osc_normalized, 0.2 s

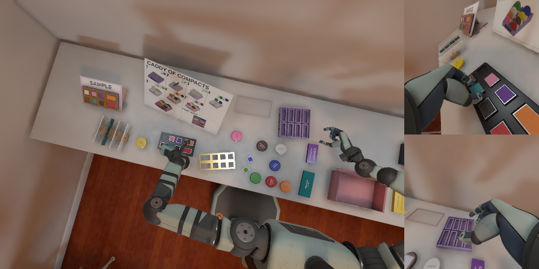R 507 -93 236, 10 66 -75, 99 -16 -1, 28, tips 13 11 104, 13 68 105, 5 36 63, -8 34 55. L 328 577 27, 27 -1 -96, -4 -100 0, 13, tips 14 -21 105, 12 -55 105, 5 -38 53, -8 -37 47. Base. Camera 278 388 1239, 12 3 -99, 22 -98 -1

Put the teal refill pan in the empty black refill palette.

[0.000, 0.000, 0.000, 0.000, 0.000, 0.000, 0.29, 0.000, 0.000, 0.000, 0.000, 0.000, 0.000, 0.000, 0.000, 0.000, 0.000, 0.000, 0.000, 0.003, 0.000, -0.006, 0.000, 0.000, 0.000, 0.66, 0.000, 0.031, 0.006, 0.000, -0.026, 0.006, 0.000, 0.000, 0.000, 0.000, 0.000, 0.000, 0.000, 0.000, 0.000]
